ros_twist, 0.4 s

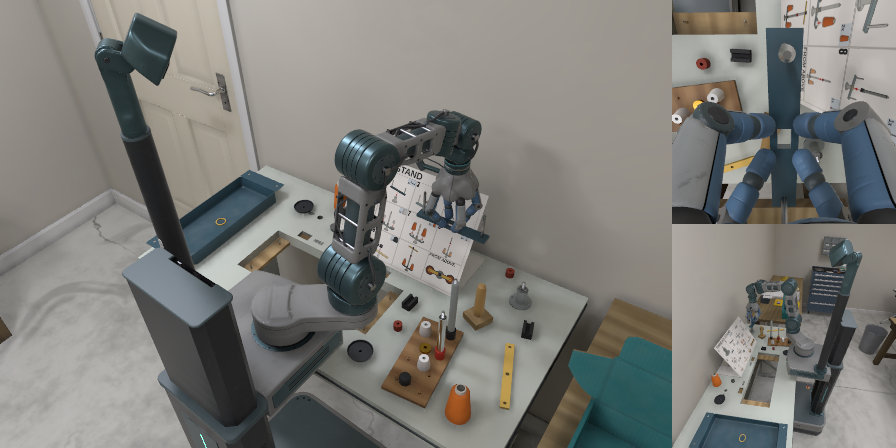R 503 -175 269, 0 0 -100, 74 -68 0, 30, tips 0 -24 156, 25 0 156, 0 25 156, -25 0 156. Base. Camera -483 -707 1206, 56 52 -65, 64 -76 -7

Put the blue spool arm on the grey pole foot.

twist: {linear: {x: 0.105, y: -0.227, z: -0.104}, angular: {x: 0.01, y: 0.00, z: 0.02}}
gripper: {position: 0.016}
thumb: {thumb_x: 0.000, thumb_y: 0.008, thumb_z: -0.005}
index: {index_x: -0.010, index_y: 0.000, index_z: -0.010}
middle: {middle_x: 0.000, middle_y: -0.010, middle_z: -0.010}
ring: {ring_x: 0.010, ring_y: 0.000, ring_z: -0.010}
cmd_vel: {linear: {x: 0.000, y: 0.000}, angular: {z: 0.000}}
